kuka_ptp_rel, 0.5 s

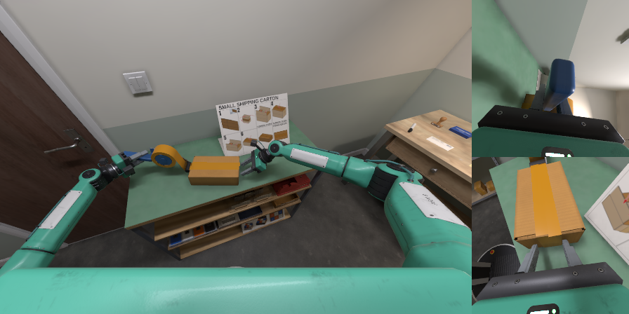R joints 62 33 -86 82 107 -44 -58, 621 -37 56, 1 71 -70, 100 -2 -1, 50. L joints 4 48 -5 86 130 -39 -4, 639 430 139, 77 -63 -13, 0 -20 98, 22. Torso joints 752. Base. Head 0 48. Camera 135 2 691, 67 0 -75, 0 -100 0

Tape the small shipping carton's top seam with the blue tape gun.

L: PTP_REL {A1 -0.06, A2 -0.34, A3 -0.85, A4 1.47, A5 -0.99, A6 1.64, A7 0.87}
L: GRIP(0.3)
